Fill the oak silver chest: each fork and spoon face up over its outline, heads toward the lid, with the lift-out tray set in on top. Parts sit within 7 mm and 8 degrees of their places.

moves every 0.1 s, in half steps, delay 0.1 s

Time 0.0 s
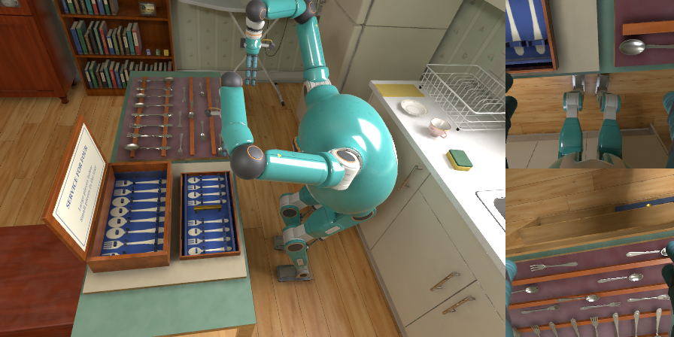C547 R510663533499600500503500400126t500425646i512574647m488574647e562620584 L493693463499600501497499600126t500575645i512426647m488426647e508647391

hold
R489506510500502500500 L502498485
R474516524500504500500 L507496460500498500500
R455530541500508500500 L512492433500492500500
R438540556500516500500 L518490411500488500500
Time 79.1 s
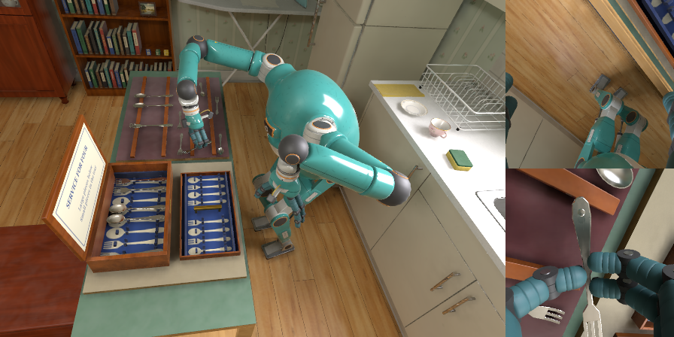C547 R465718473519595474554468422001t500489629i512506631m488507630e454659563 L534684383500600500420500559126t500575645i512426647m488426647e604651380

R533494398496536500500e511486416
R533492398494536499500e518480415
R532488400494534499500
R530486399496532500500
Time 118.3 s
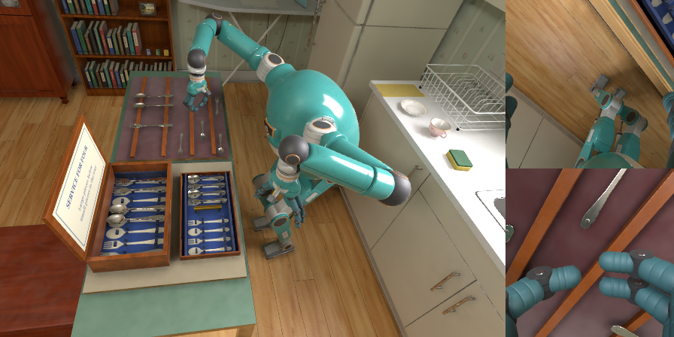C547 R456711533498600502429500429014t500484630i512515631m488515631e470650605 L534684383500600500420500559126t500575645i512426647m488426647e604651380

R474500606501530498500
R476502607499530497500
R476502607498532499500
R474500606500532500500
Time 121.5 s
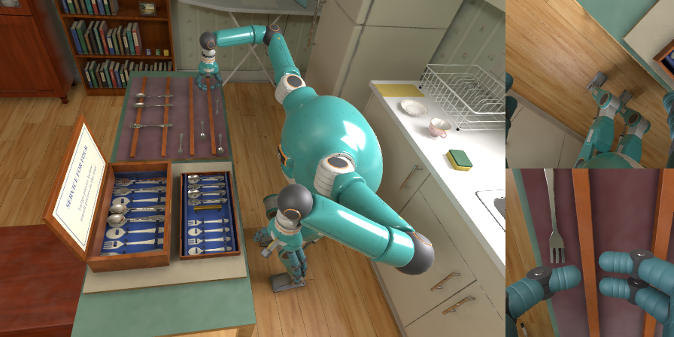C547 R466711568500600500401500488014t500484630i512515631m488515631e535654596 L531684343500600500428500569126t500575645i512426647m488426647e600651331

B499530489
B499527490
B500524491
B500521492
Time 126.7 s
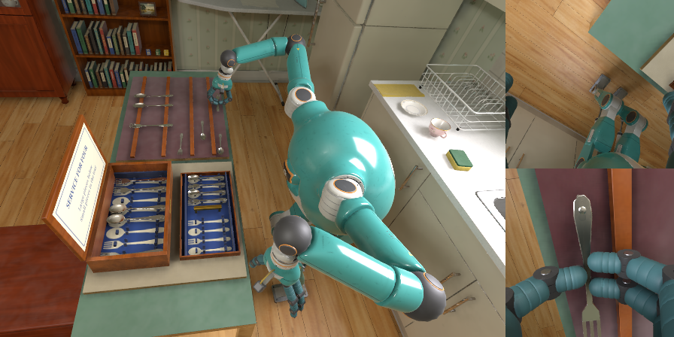C547 R476722557481598499402481492000t500489629i512507631m488507631e559654579 L528684325500600500432500573126t500575645i512426647m488426647e596651309

R504464439499490497500e478502498
R507476411501482494500
R505486398503474490500
R504494395503468488500
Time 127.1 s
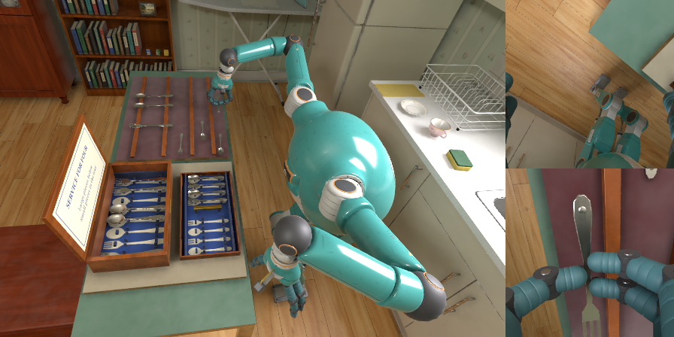C547 R477716545483599498403483485000t500489629i512507631m488507631e554654579 L528684325500600500432500573126t500575645i512426647m488426647e596651309

R505498394503466488500
R507498395503466490500t500506496m500496498
R507496395503466490500
R505496394504466489500
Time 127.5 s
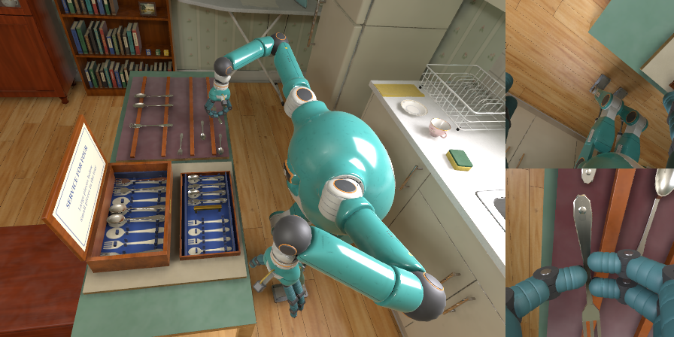C547 R478715521492600498408492461000t500489629i512507631m488507631e537652575 L528684325500600500432500573126t500575645i512426647m488426647e596651309

R505498394506466490500e400486445
R505498394506464490500
R506496396508464491500
R505498394507466492500
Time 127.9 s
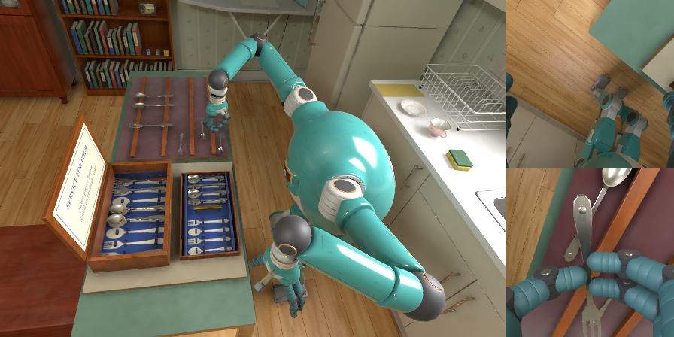C547 R480714498500600502422501438000t500489629i512507631m488507631e515650563 L528684325500600500432500573126t500575645i512426647m488426647e596651309

R505498394507466492500
R505498394507466492500e424490397
R507498395509466493500e434488388
R505496394510466494500e442492382
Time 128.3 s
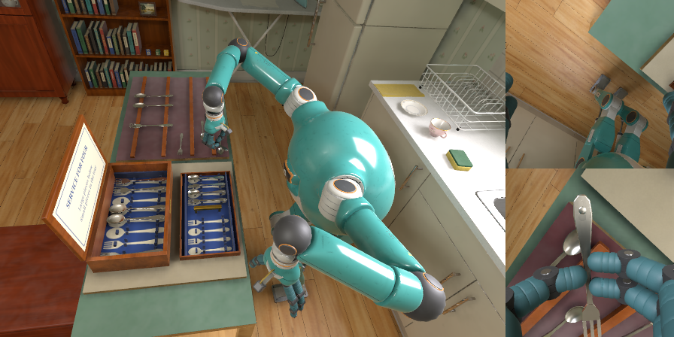C547 R481713474505600509441510420000t500489629i512507631m488507631e496648542 L528684325500600500432500573126t500575645i512426647m488426647e596651309

R506496392510464494500e453496379
R508498393509464496500e464502376
R508498393511466497500e477500375
R506500392510466499500e489500370
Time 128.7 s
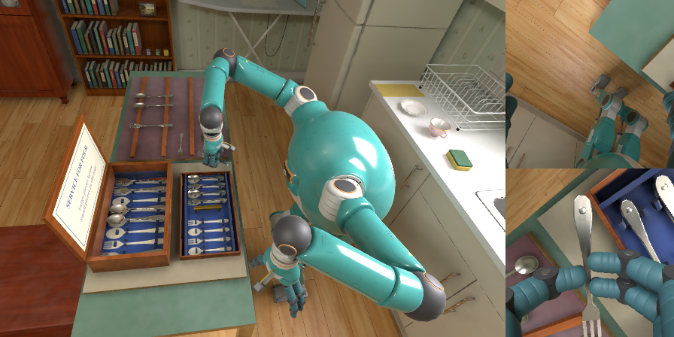C547 R483713451505598518465519408000t500489629i512507631m488507631e485647515 L528684325500600500432500573126t500575645i512426647m488426647e596651309

R505500394510466499500e501502370
R507500395510466499500
R508502393510464499500
R508502393509466501500
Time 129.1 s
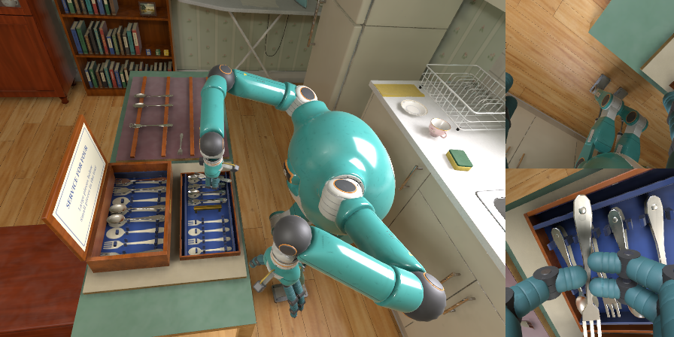C547 R484712430502596527486527405000t500489629i512507631m488507631e485648486 L528684325500600500432500573126t500575645i512426647m488426647e596651309

R508502393508474502500
R508504397505480503500e552516386
R506504415503488502500e553510408
R503502437e543512435
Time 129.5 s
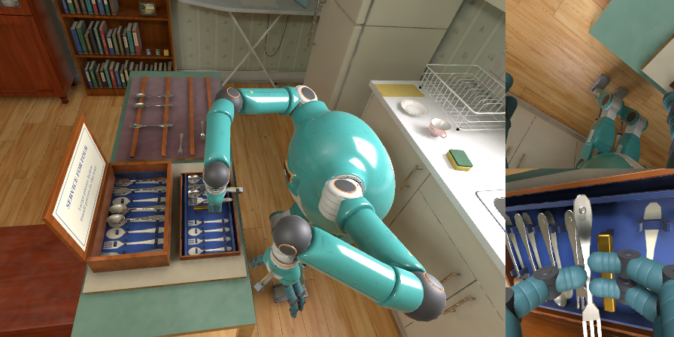C547 R486713407495594534508534406000t500489629i512507631m488507631e494652459 L528684325500600500432500573126t500575645i512426647m488426647e596651309

R502500466
hold
R497500501497500501500
hold
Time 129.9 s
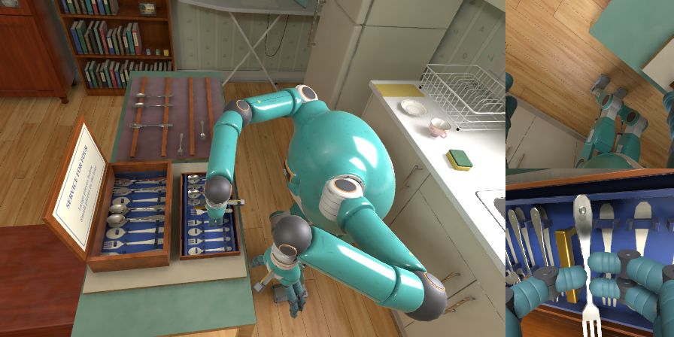C547 R487713396494594535511535407000t500489629i512507631m488507631e500654450 L528684325500600500432500573126t500575645i512426647m488426647e597651309

R498502499
R494516494500498500500
R486530492500494500500
R490536494
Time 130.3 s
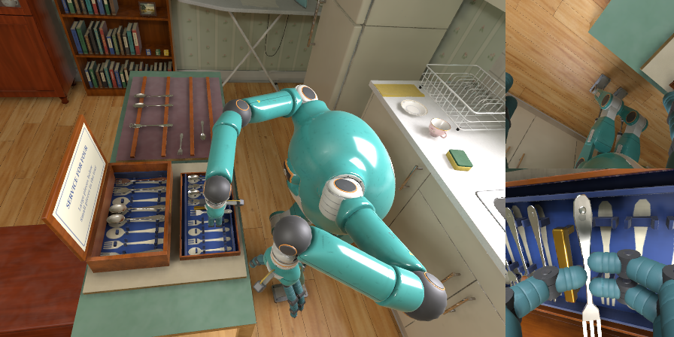C547 R486715395493594534512534407000t500489629i512507631m488507631e500655450 L528684325500600500432500573126t500575645i512426647m488426647e597651309

R497536498
R498528499
R500520500
hold
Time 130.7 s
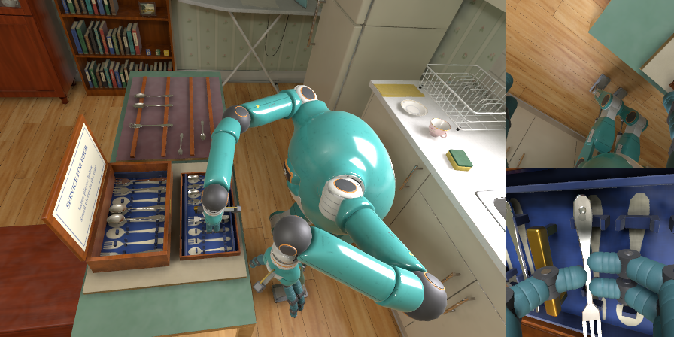C547 R484722394493594534514534407000t500489629i512507631m488507631e499659449 L528684325500600500432500573126t500575645i512426647m488426647e597651309

R500502500
hold
hold
Rt500503498i500497499m500498500
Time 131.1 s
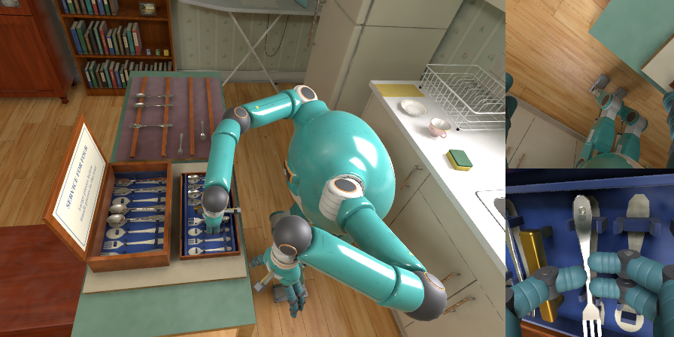C547 R484723394493594534514534407000t500489629i512507631m488507631e499660449 L528684325500600500432500573126t500575645i512426647m488426647e597651309

Rt500500499i500499500m500499500
Rt500498500i500502500m500502500
Rt500497500i500503500m500503500
Rt500496500i500505500m500505500
Rt500496500i500508500m500508500
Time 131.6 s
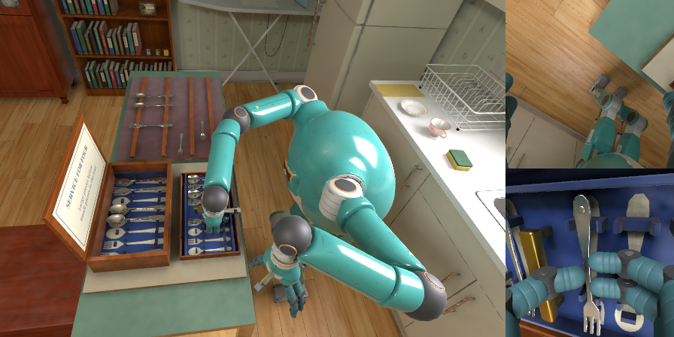C547 R484723394493594533514534407003t500488629i512508631m488508631e499660449 L528684325500600500432500573126t500575645i512426647m488426647e597651309

Rm500506500
Ri500504500
hold
hold
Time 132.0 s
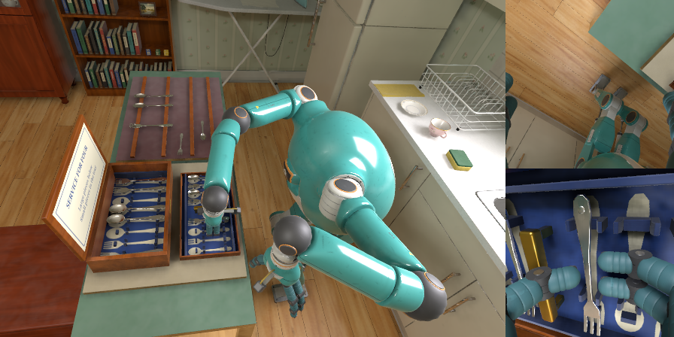C547 R484723394493594534514534407014t500484629i512515631m488515631e499660449 L528684325500600500432500573126t500575645i512426647m488426647e597651309

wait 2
R501486498
R500464496
R501448505
R503448523500498500500e489462526
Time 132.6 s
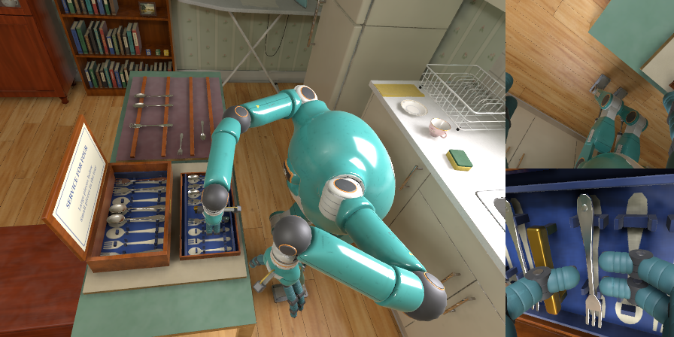C547 R484719394492594533513534407015t500483629i512515631m488515631e500658448 L528684325500600500432500573126t500575645i512426647m488426647e597651309

R500458547498488499500e472456555
R498476573495474497500e451464590
R500488593493464496500e446468614
R501496603491458495500
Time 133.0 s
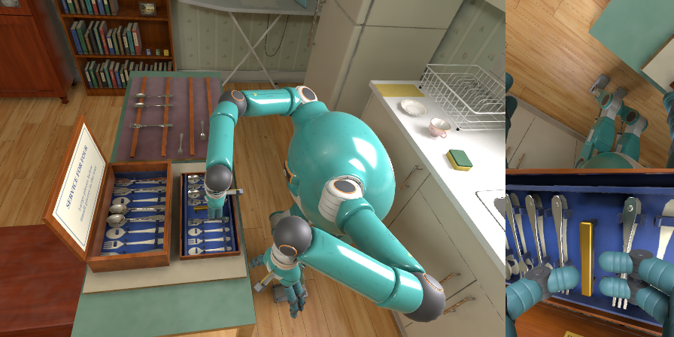C547 R484711401491594532520533408015t500483629i512515631m488515631e494650461 L528684325500600500432500573126t500575645i512426647m488426647e596652309

R504500607490452494500
R503504609491450492500
R500502609492450490500e483500637
R500502609493450491500
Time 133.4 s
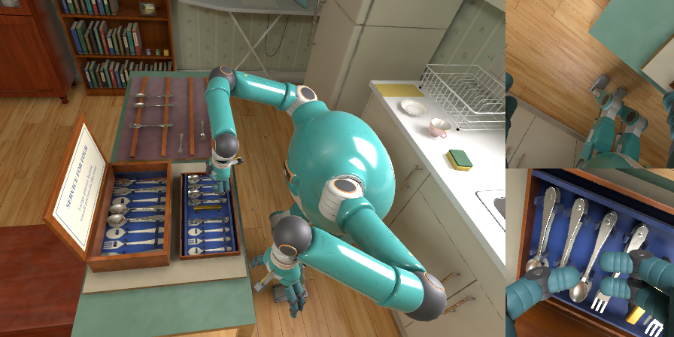C547 R484710426485597518555524420015t500483629i512515631m488515631e484647490 L528684325500600500432500573126t500575645i512426647m488426647e597651309

R503502609493450491500
R501502608494450490500
R499502607496448488500
R498502608496448488500e549512629
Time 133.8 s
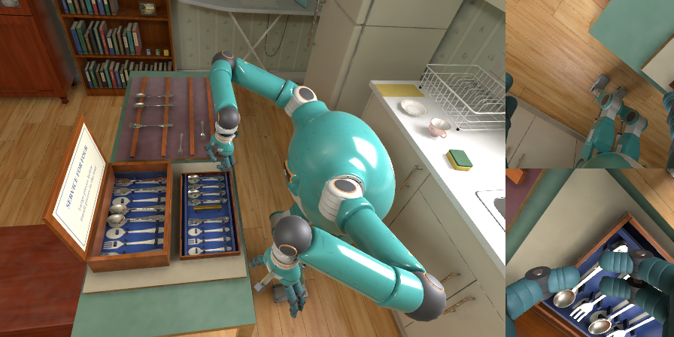C547 R484711450486599507582516446015t500483629i512515631m488515631e486650521 L528684325500600500432500573126t500575645i512426647m488426647e597651309

R498502608497450489500
R499502607498450487500
R499502607500450488500
R497502606502454489500
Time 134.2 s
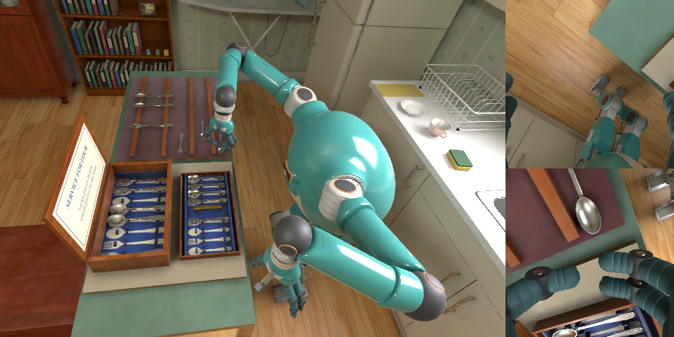C547 R484711474494600500598506481015t500483629i512515631m488515631e498653548 L528684325500600500432500573126t500575645i512426647m488426647e597651309

R499502599501464491500
R498500581500480496500
R499500556501492498500
R500502528
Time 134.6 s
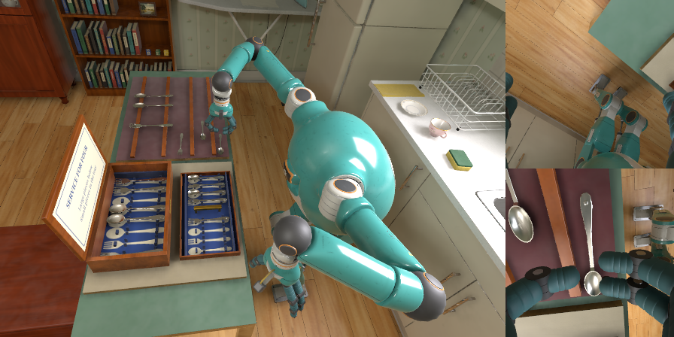C547 R484712495500600499600500506015t500483629i512515631m488515631e515654564 L528684325500600500432500573126t500575645i512426647m488426647e596651309

hold
hold
R501520487500498512500t500502500i500498499m500498499
R503542476498498522500t500502499
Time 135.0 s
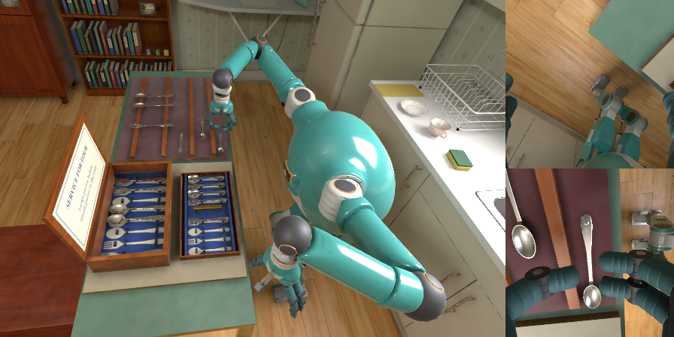C547 R484712499500600500600500508015t500483629i512515631m488515631e518654566 L528684325500600500432500573126t500575645i512426647m488426647e596651309

R503558476499500525500t500504498i500497498m500497498e494506499
R501562482498500522500t500501500i500499500m500499500
R503548490499498513500t500502499i500498499m500498499
R502530497t500503499i500497499m500497499
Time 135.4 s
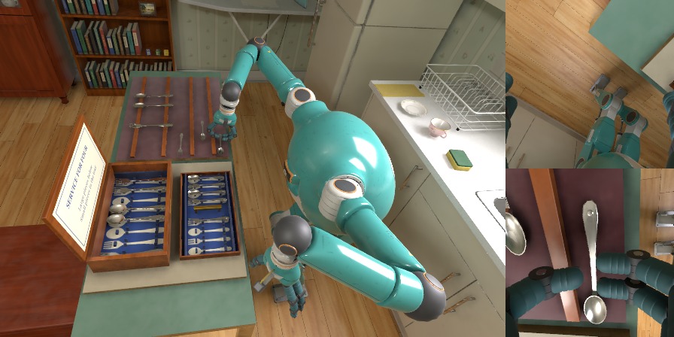C547 R484723494483599499598517508009t500486628i512513630m488513630e516656566 L528684325500600500432500573126t500575645i512426647m488426647e596651309

R500514500499500502500t500500501i500500501m500500501
R500504500
hold
Rt500498502
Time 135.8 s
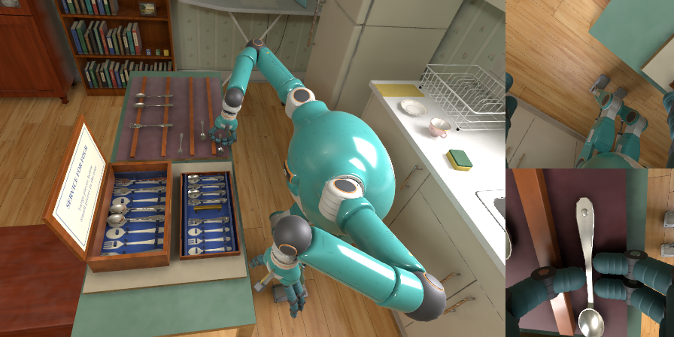C547 R484727494480598498598520509006t500488628i512511629m488511630e516657566 L528684325500600500432500573126t500575645i512426647m488426647e596651309

Rt500502502i500497501m500497501
Rt500503501i500496501m500496501
Rt500504501
Rt500504500i500495500m500495500
R497504501t500500499i500499500m500499500
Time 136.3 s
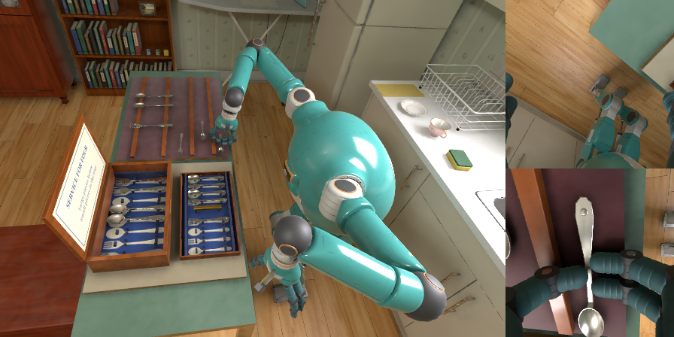C547 R484727494481598498598520509001t500490630i512508630m488508630e516657566 L528684325500600500432500573126t500575645i512426647m488426647e596651309

Rt500502498i500498499m500499499
Rt500505496i500497498m500497498
Ri500496498m500497498
Rt500506496m500496498
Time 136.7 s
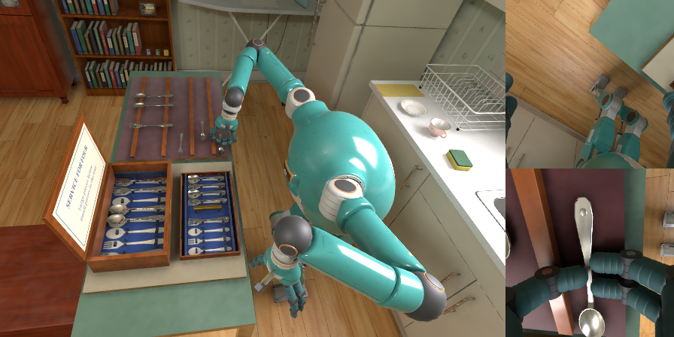C547 R484727494481598498598519509001t500490630i512508630m488508630e516657566 L528684325500600500432500573126t500575645i512426647m488426647e596651309

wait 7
R497484501
R498464496
R500444472499506497500
R502438443500514496500
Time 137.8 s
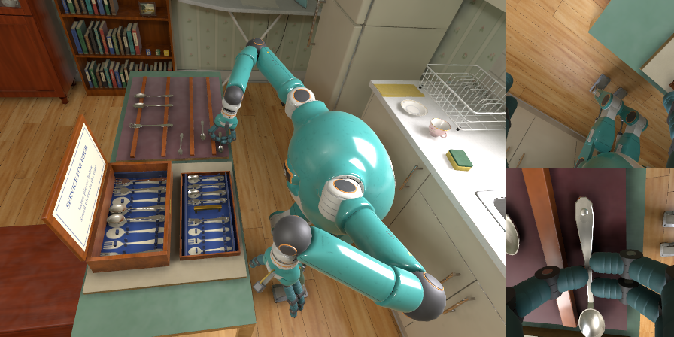C547 R484725494481598498598519509001t500490629i512508630m488508630e516656566 L528684325500600500432500573126t500575645i512426647m488426647e596651309

R502454415501526491500
R502476396501538487500e403490400
R503488390499542486500
R504494388497544486500
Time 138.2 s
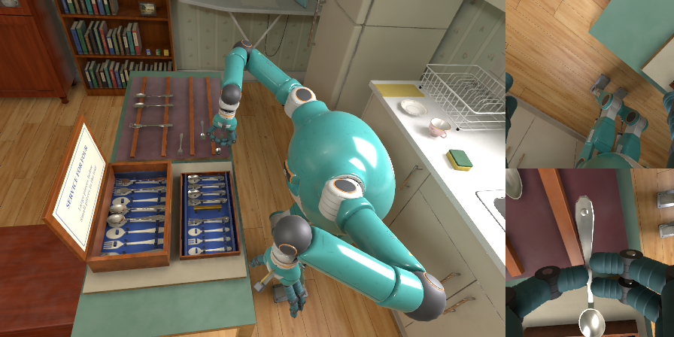C547 R485714476487599501599513490001t500490629i512508630m488508630e500654550 L528684325500600500432500573126t500575645i512426647m488426647e596651309

R504498388495544485500
R503496390494544487500
R503496390494544487500e467498403
R504496388493544489500e476496404
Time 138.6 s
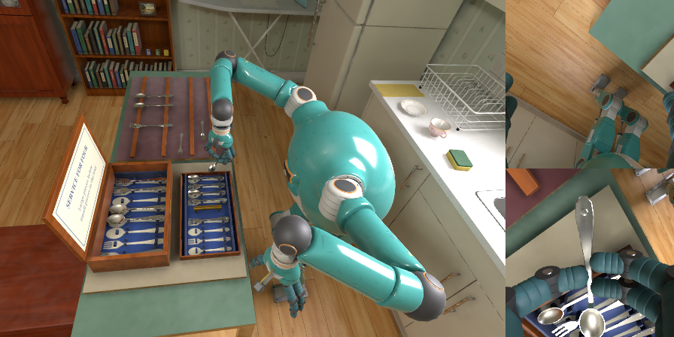C547 R486712451498600501591502458001t500490629i512508630m488508630e486654526 L528684325500600500432500573126t500575645i512426647m488426647e596651309

R504498388490544489500e483500411
R505498391490544489500
R503496390489544491500
R503496390486544492500
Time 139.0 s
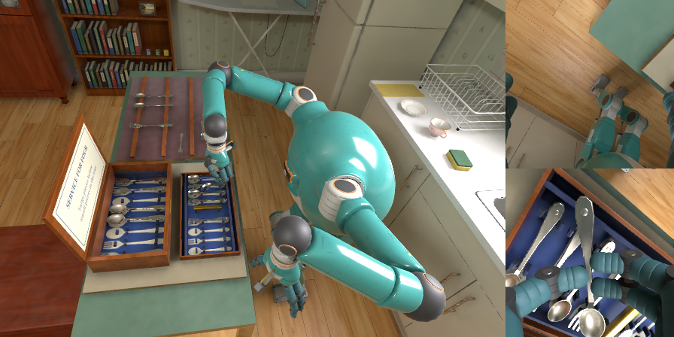C547 R487712427507600494571491430001t500490629i512508630m488508630e482654505 L528684325500600500432500573126t500575645i512426647m488426647e596652309

R505498391486544492500e503504425
R505500391485544494500e508500423
R505502391486544496500e510502425
R505506391486542496500e516508423
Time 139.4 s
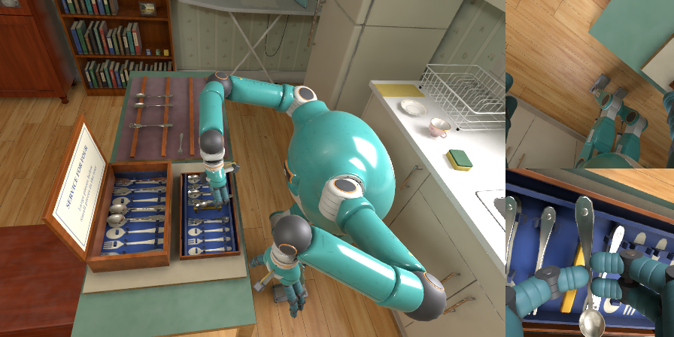C547 R488711402509598482544480412001t500490629i512508630m488508630e482655487 L528684325500600500432500573126t500575645i512426647m488426647e596651309

R506504389486538496500e522504420
R505506394489532498500
R502504410493518500500
R501504433495508501500
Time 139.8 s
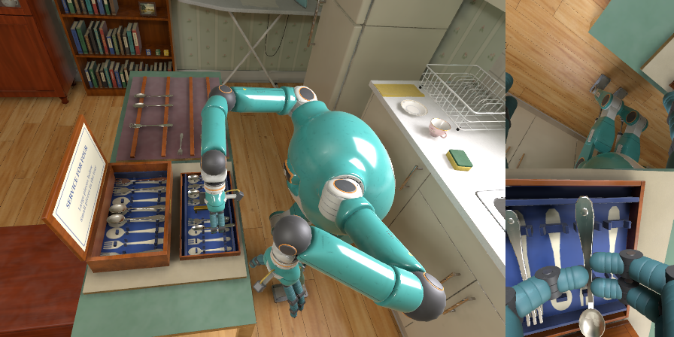C547 R489712378505596472516471406001t500490629i512508630m488508630e487657469 L528684325500600500432500573126t500575645i512426647m488426647e596651309

R501502463497502501500
hold
hold
R499500502
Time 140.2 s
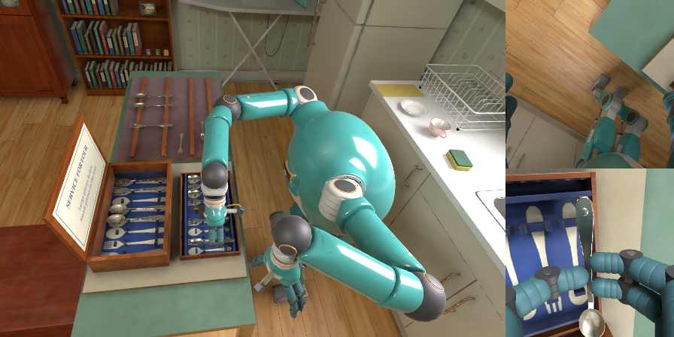C547 R490713368504595470513470406001t500490629i512508631m488508630e491658461 L528684325500600500432500573126t500575645i512426647m488426647e596651309

R497504501
R493518500499498497500
R489532503500498496500
R492538502
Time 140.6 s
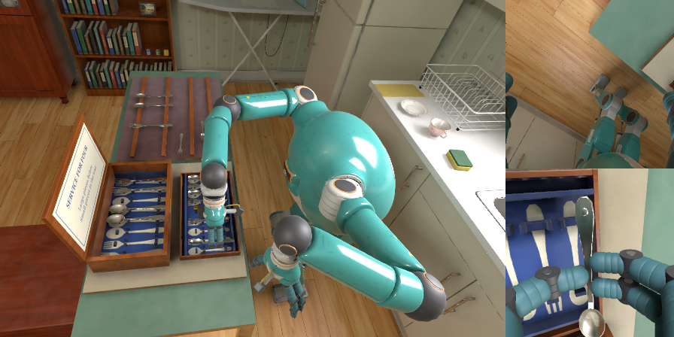C547 R489714368504595470513469406001t500490629i512508631m488508630e491660461 L528684325500600500432500573126t500575645i512426647m488426647e596651309

R497536501
R500526500
R500518500
hold
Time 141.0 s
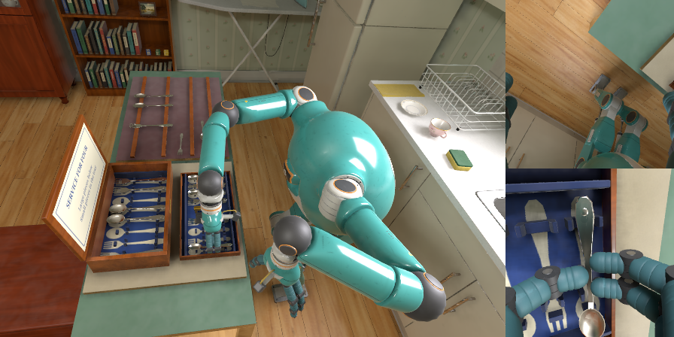C547 R488722369506595470514469406001t500490629i512508631m488508630e490665461 L528684325500600500432500573126t500575645i512426647m488426647e596651309

R500502500
Ri500495497
hold
R500500500t500504498i500496498m500497499
Rt500501499i500499499m500499499
Rt500499500i500501500m500501500
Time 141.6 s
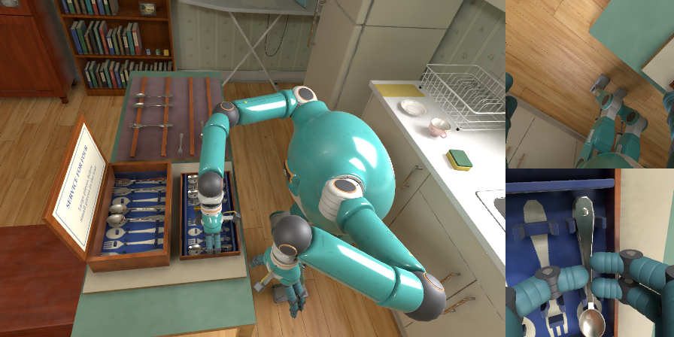C547 R488723369506595470514469406001t500490629i512508631m488508630e490665461 L528684325500600500432500573126t500575645i512426647m488426647e596651309

Rt500498500i500502500m500502500
Rt500496500i500504500m500504500
Rt500494500i500506500m500506500
hold
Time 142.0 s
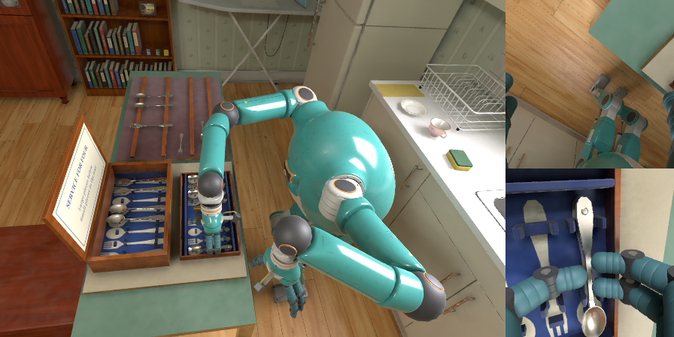C547 R488723369506595470514469406004t500488629i512510631m488509630e490665461 L528684325500600500432500573126t500575645i512426647m488426647e596651309

Rm500504500
Rt500499500
hold
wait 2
R500496500e501492498
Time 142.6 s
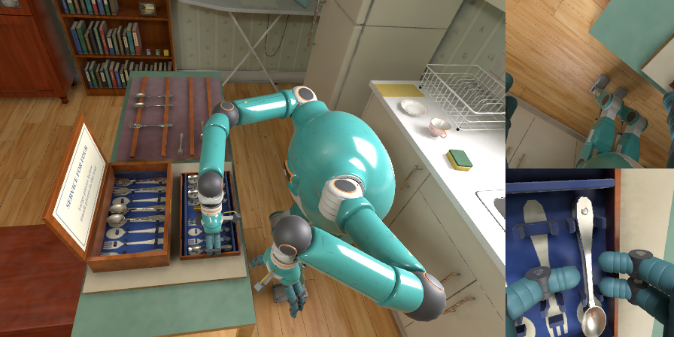C547 R488723369506595470514469406014t500484629i512515631m488515630e490665461 L528684325500600500432500573126t500575645i512426647m488426647e596651309

R499474502e502480501
R498452508e500468507
R493446524500498500500
R485452545502494501500
